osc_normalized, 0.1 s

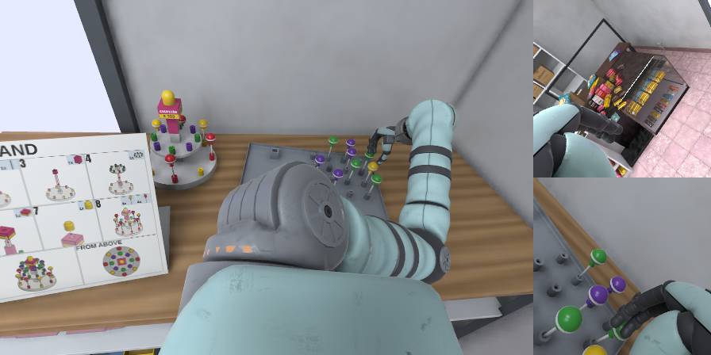R -248 -679 128, 1 0 -100, 20 -98 0, 34, tips 12 16 105, 20 63 106, 5 63 106. L 413 293 457, 1 0 -100, -100 0 -1, 81, tips 13 10 103, 18 -89 104, 3 -90 105. Base. Head -85 44. Camera 41 -82 564, 1 -72 -69, -99 -9 8

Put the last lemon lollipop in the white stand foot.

[-0.014, 0.000, -0.018, -0.001, -0.002, -0.010, 0.15, 0.000, 0.000, 0.000, 0.000, 0.000, 0.000, 0.000, 0.000, 0.000, 0.000, 0.000, 0.000, 0.000, 0.000, 0.000, -1.00, 0.000, 0.000, 0.000, 0.000, 0.000, 0.000, 0.000, 0.000, 0.000, 0.000, 0.000, 0.000, 0.000, 0.000]
